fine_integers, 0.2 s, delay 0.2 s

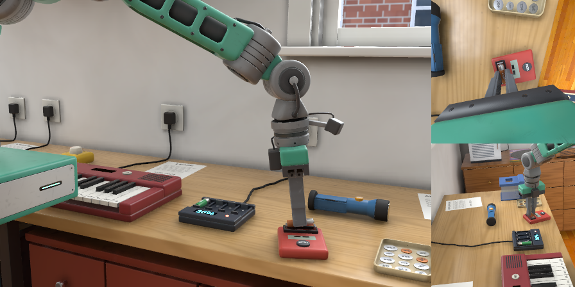R 569 360 47, 12 5 -99, 34 -94 0, 13. Camera 791 -468 355, -43 88 -19, 90 43 1
56929,36048,4702,-30644,-5299,-2010,1265

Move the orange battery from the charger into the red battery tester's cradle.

56961,36019,4439,-30840,-5322,-873,44
